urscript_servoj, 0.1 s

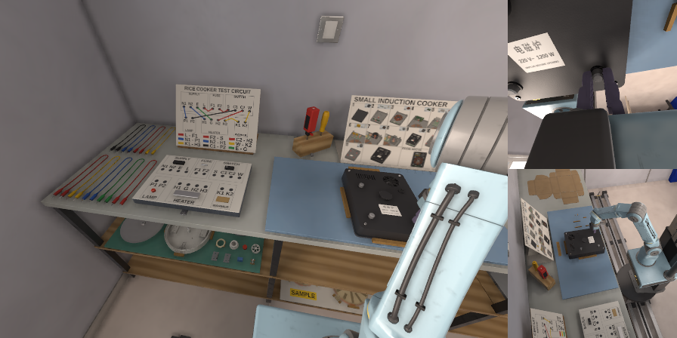R joints 9 26 -31 111 3 55 -64, 442 -246 82, 1 0 -100, 0 -100 0, 14. Torso joints 404. Base. Camera 23 198 598, 74 12 -67, 16 -99 0
servoj([0.1587, 0.4514, -0.5402, 1.9431, 0.0580, 0.9585, -1.1237])
rq_move(204)
set_torso([0.404])
set_base([0.000, 0.000, 0.0000])

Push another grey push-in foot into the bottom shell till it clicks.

servoj([0.1632, 0.4550, -0.5378, 1.9367, 0.0549, 0.9733, -1.1299])
rq_move(150)
